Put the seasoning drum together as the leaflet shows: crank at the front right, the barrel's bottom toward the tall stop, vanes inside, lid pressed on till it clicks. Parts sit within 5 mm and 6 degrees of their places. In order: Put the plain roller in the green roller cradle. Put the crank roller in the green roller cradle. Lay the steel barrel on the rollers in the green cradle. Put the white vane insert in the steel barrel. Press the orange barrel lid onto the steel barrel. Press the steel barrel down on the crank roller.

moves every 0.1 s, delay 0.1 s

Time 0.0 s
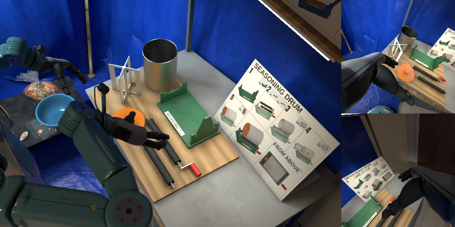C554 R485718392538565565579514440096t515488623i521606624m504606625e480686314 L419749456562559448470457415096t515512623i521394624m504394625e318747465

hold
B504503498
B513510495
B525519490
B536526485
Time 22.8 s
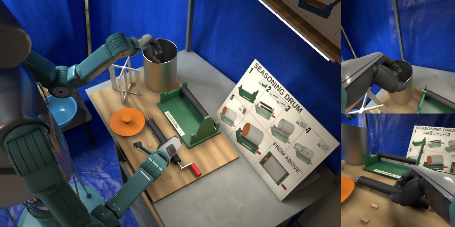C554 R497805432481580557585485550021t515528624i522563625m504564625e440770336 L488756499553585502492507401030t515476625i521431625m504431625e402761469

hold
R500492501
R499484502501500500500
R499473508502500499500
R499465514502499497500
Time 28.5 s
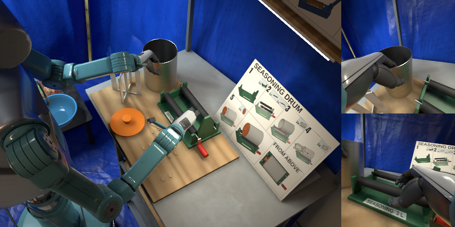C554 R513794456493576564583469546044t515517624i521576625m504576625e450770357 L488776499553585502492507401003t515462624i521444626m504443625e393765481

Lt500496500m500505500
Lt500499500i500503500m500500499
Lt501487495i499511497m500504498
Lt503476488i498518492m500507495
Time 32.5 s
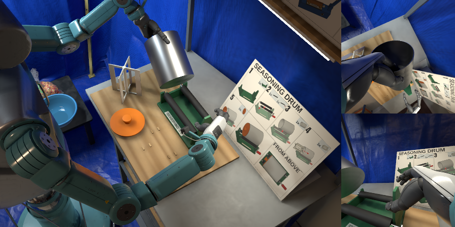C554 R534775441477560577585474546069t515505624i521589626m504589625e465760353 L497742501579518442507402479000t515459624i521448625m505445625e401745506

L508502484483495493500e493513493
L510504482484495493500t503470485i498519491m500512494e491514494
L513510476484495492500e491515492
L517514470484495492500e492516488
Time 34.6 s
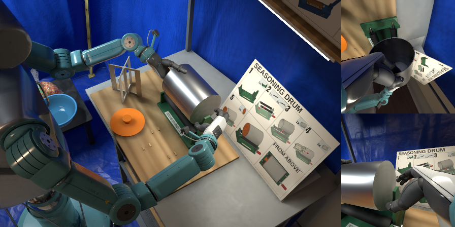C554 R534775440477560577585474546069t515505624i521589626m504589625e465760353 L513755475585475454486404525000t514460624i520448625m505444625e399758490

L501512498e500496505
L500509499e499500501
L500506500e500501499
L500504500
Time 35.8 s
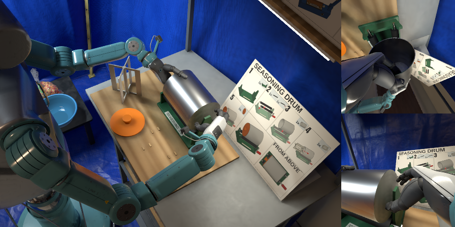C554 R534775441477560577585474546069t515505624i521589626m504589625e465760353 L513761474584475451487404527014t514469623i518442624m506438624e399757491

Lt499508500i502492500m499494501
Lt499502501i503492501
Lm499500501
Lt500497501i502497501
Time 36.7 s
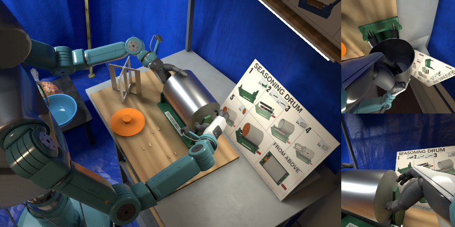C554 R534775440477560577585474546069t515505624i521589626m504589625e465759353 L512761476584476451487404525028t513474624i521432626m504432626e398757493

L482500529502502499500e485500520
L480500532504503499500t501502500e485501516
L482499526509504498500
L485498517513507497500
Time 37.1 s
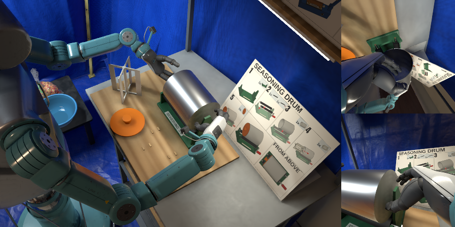C554 R534775441477560577585474546069t515505624i521589626m504589625e465760353 L505761488581478446486403519036t515478624i521428626m504428626e392757500

L488498512515508496500
L489498510516508496500
L489498509517509497500
L489498509516509497500
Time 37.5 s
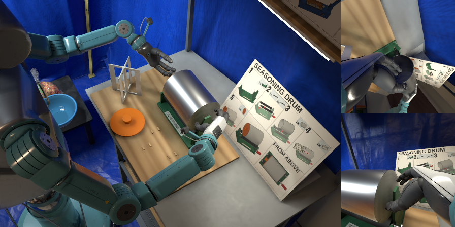C554 R534775440477560577585474546069t515505624i521589626m504589625e465760353 L499761492573488432482402498036t515479624i521428626m504428626e390754506

L489498510516508496500
L488498508516508496500
L487497506517509496500
L487497505517509497500
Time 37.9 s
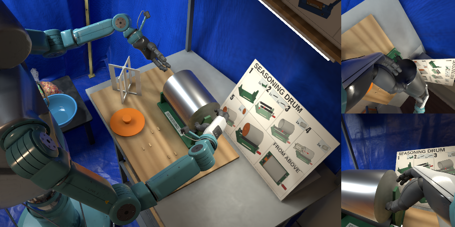C554 R534775440477560577585474546069t515505624i521589626m504589625e465760353 L494760495563502423475406477036t515479624i521428626m504428626e387752511

L487497503516509497500
L487497502516508496500
L486497502516508496500
L486498502516509496500
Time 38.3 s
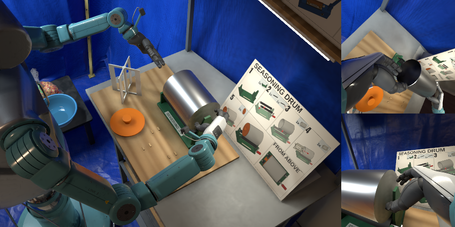C554 R534775440477560577585474546069t515505624i521589626m504589625e465760353 L487759496554519418466416458036t515479624i521428626m504428626e383750515

L486497501516509496500
L487497501517509497500
L486497501516508497500
L486497501516508496500
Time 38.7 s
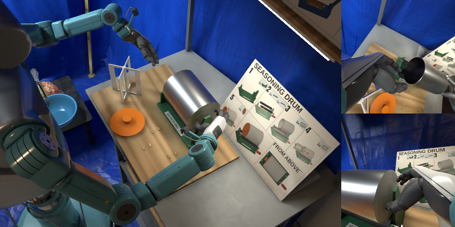C554 R534775440477560577585474546069t515505624i521589626m504589625e465760353 L481759497545536418456430444036t515479624i521428626m504428626e378748519

L486498501516509496500
L486497501516509496500
L486497501516509497500
L486498501516509497500
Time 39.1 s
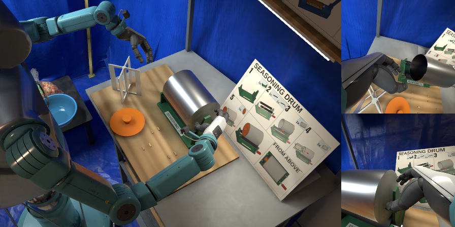C554 R534775440477560577585474546069t515505624i521589626m504589625e465760353 L475759497537553424444447436036t515479624i521428626m504428626e374746522

L486497501516508496500
L486497500516508496500
L486498500516509497500
L486498500516509497500
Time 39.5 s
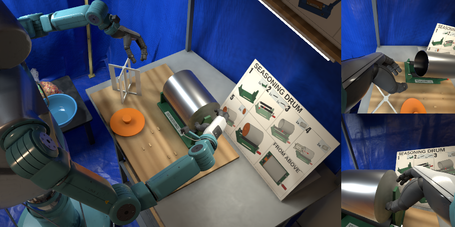C554 R534775440477560577585474546069t515505624i521589626m504589625e465760353 L468758498532569435433467433036t515479624i521428626m504428626e369743525

L486498500516508496500
L485498500517508496500
L485498500517509497500
L485499500516509497500
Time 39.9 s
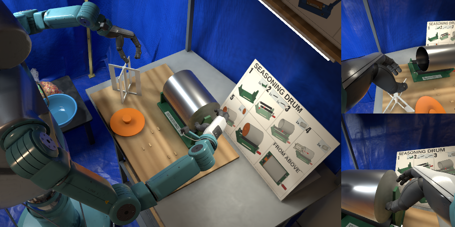C554 R534775440477560577585474546069t515505624i521589626m504589625e465760353 L462758499529582450424488436036t515479624i521428626m504428626e363741528

L485503501516509496500
L485506503516508496500
L485509504515508497500
L487509504513507498500
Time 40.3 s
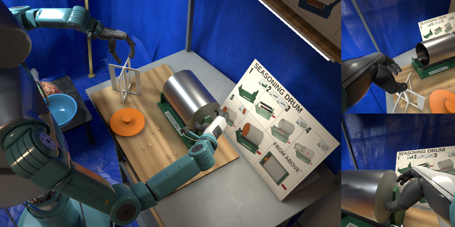C554 R534775440477560577585474546069t515505624i521589626m504589625e465760353 L455760500529590467416507446036t515479624i521428626m504428626e355739529

L491506503508504498500
L496503501504502499500
hold
hold
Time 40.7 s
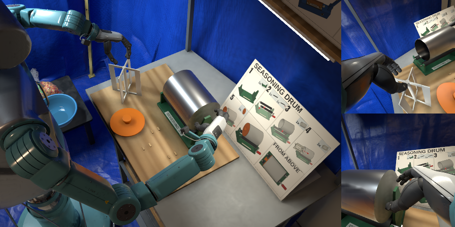C554 R534775440477560577585474546069t515505624i521589626m504589625e465760353 L453762501529592473414512450036t515479624i521428626m504428626e352738530

L500500500
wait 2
L501505498t500498500i500502500m500501500
L503511496t501492499i500505499m500503499e502504498
L504516494t500498500i500502500m500501500e503506496
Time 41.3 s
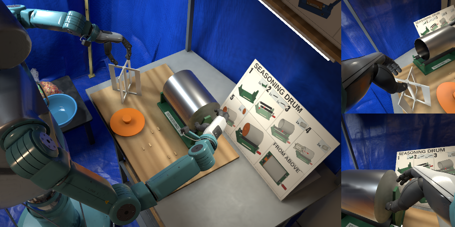C554 R534775440477560577585474546069t515505624i521589626m504589625e465760353 L453764500529592473414512450032t515476624i521430625m504429625e352739529

L505517495t500492499i500505499m500503499
L504514496t500502500i500499500m500501500
L503508497i500499500
L501504499
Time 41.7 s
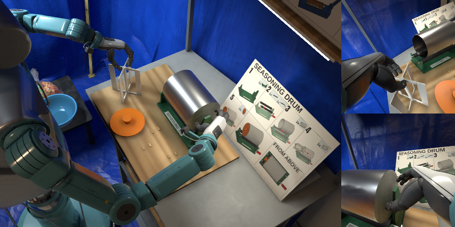C554 R534775440477560577585474546069t515505624i521589626m504589625e465759353 L455770499529592473414512450028t515474624i521431625m504430625e353742527

hold
L500500500
hold
Lt500498500i500502500m500502500
Lt500496500i500504500m500504500
Li500504500m500504500
Lt500497500i500504500m500504500
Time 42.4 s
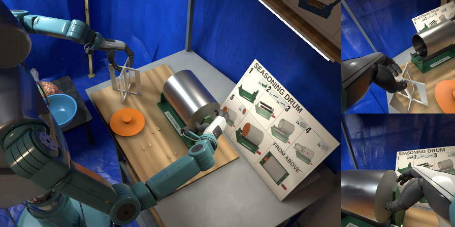C554 R534775440477560577585474546069t515505624i521589626m504589625e465759353 L455770499529592473414512450025t515473624i521433625m505433625e353742527

Lt500497500i500504500m500504500
Li500504500m500504500
Lt500497500i500505500m500505500
Lt500501500i500499500m500505500
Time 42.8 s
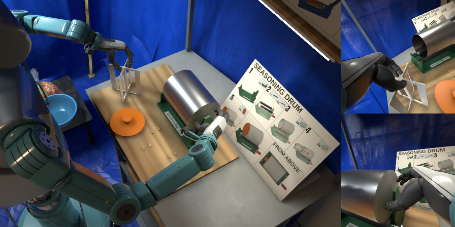C554 R534775440477560577585474546069t515505624i521589626m504589625e465759353 L455770499529592473414512450019t516471624i521437625m505437625e353742527

Lt500495499i500503499m500501499
Lt501483495i499510496m500503498
Lt502477492i499514495m500505497
Lt502479493m500506497
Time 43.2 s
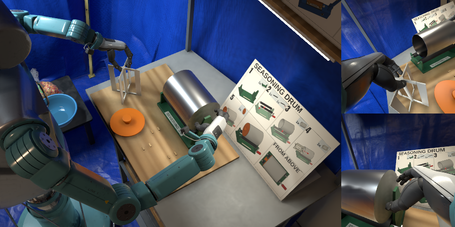C554 R534775440477560577585474546069t515505624i521589626m504589625e465759353 L455770499529592473414512450015t515469624i521439625m505438625e353742527

Li500513495m500508497
hold
Li500513496
hold
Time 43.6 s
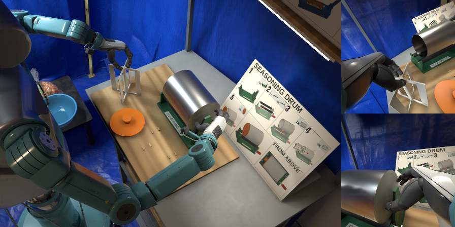C554 R534775440477560577585474546069t515505624i521589626m504589625e465759353 L455770499529592473414512450014t515468624i521440624m505439625e353742527

hold
Lt501484497i499515493m500515492
Lt501482497i499515494
Lm500513493
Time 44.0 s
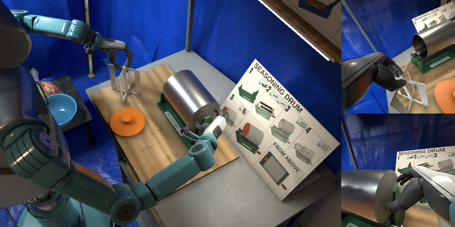C554 R534775440477560577585474546069t515505624i521589626m504589625e465759353 L455770499529592473414512450014t515470625i521442624m504441624e353742527

Lt501479495i500513495
Lm501511494
hold
hold
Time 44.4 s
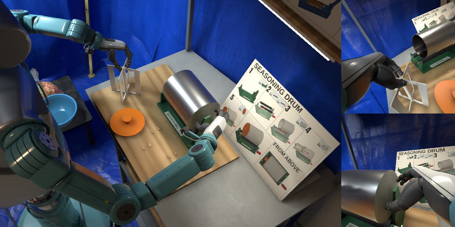C554 R534775440477560577585474546069t515505624i521589626m504589625e465759353 L455770499529592473414512450014t516470626i522442624m505441625e353742527

hold
hold
L501495501499498500500
L503489503496496501500
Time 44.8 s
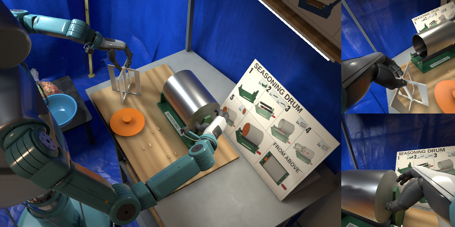C554 R534775440477560577585474546069t515505624i521589626m504589625e465759353 L455769499528592472415511449014t516471626i522442624m505441624e354742527

L505484506492494502500
L506484508489492503500
L506487510487490504500
L506492512486489504500
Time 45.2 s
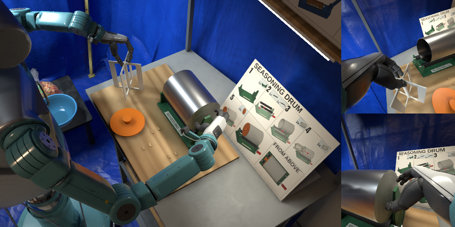C554 R534775440477560577585474546069t515505624i521589626m504589625e465759353 L458763502528588462421499439014t515471626i522443624m505442624e357740528

L506495513486489504500
L506496512486489505500
L507498511486489505500
L507500510486489504500
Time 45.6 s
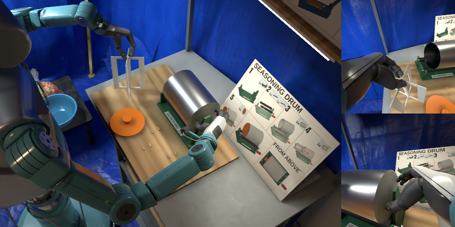C554 R534775440477560577585474546069t515505624i521589626m504589625e465759353 L460761506530581449433479429014t514472626i522444624m505442624e361740528

L507502509485489504500
L507503509485489505500
L508503509486489505500
L507503509486489504500
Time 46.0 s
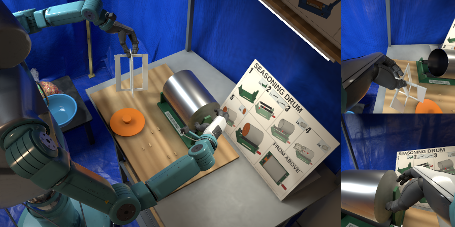C554 R534775440477560577585474546069t515505624i521589626m504589625e465759353 L464762510534570437447459426014t514472626i522444624m505442624e365741527

L507503508486489504500
L507503508486489504500
L508503509486489504500
L507504508485489505500
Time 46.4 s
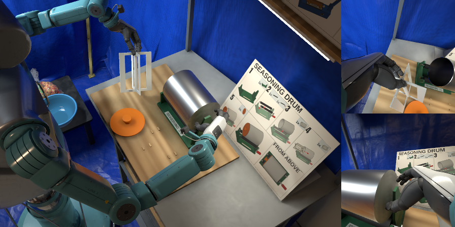C554 R534775440477560577585474546069t515505624i521589626m504589625e465759353 L467763513541558429462440429014t514472626i522444624m505442624e368743526

L507503508485489505500
L507503508486489504500
L507503508486489504500
L507503507485489505500
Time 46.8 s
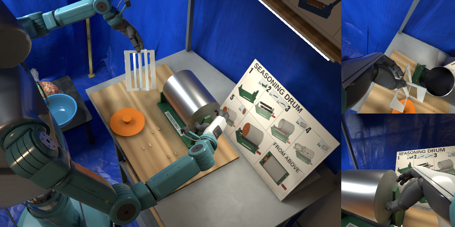C554 R534775440477560577585474546069t515505624i521589626m504589625e465759353 L471764516549545425478424439014t514472626i522444624m505442624e372744524

L507503508486489505500
L507503508486489505500
L506504507485489504500
L507504507485489504500
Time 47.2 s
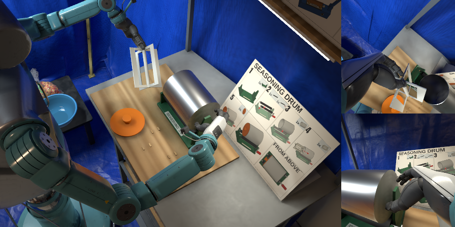C554 R534775440477560577585474546069t515505624i521589626m504589625e465759353 L474765519558532426492411455014t514472626i522444624m505442624e376744522

L507505506486489505500
L508505506486488505500
L509508504486488504500
L509511503486489504500
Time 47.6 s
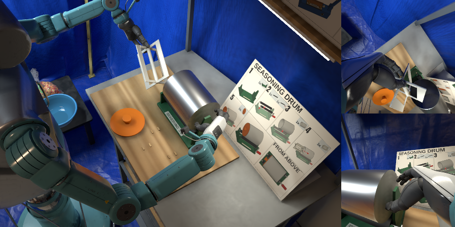C554 R534775440477560577585474546069t515505624i521589626m504589625e465759353 L478767522569521431505403475014t514472626i522444624m505442624e379745520

L510513502485489504500
L510512502485489504500
L509511501487490504500
L508509500489491504500
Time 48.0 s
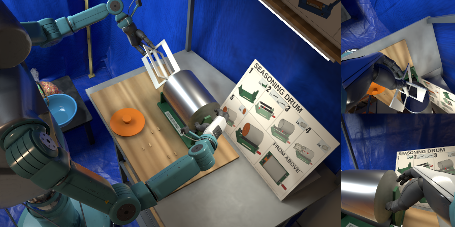C554 R534775441477560577585474546069t515505624i521589626m504589625e465759353 L482772523578512439513401498014t514472626i522444624m505442624e384746517

L505506501492494503500
L503503501496497501500
hold
hold
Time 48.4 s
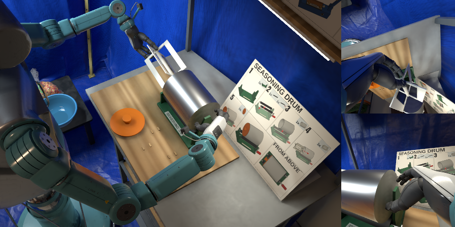C554 R534775440477560577585474546069t515505624i521589626m504589625e465759353 L484773524581509443516401506014t514472626i522444624m505442624e385747516

hold
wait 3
L501505497498499499500
L502511493496499498500
L504514490495499497500
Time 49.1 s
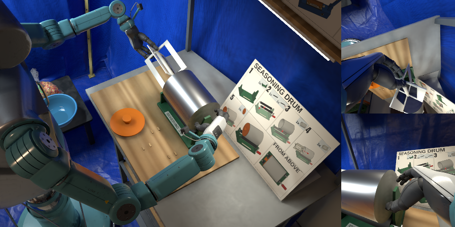C554 R534775440477560577585474546069t515505624i521589626m504589625e465759353 L484775523582508443515401507014t514472626i522444624m505442624e385748515

L505512489495498497500
L505507489
L505502491
L505500492
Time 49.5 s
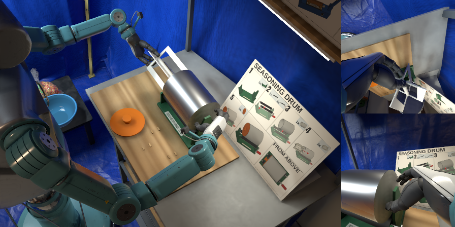C554 R534775441477560577585474546069t515505624i521589626m504589625e465759353 L486779518583503444512402513014t514472626i522444624m505442624e386751512

L504501493
L503500495e500500501
L501500497e499499502
hold
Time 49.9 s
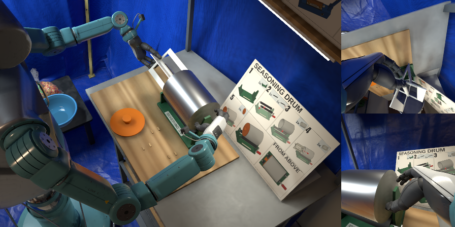C554 R534775440477560577585474546069t515505624i521589626m504589625e465760353 L488779516583503444512402513014t514472626i522444624m505442624e386751512

hold
hold
hold
L505500492
L510500483
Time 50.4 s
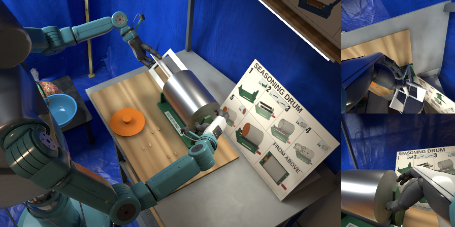C554 R534775441477560577585474546069t515505624i521589626m504589625e465759353 L488779516583503444512402513014t514472626i522444624m505442624e386751512

L516500474
L520500468
L521500464
L522499463
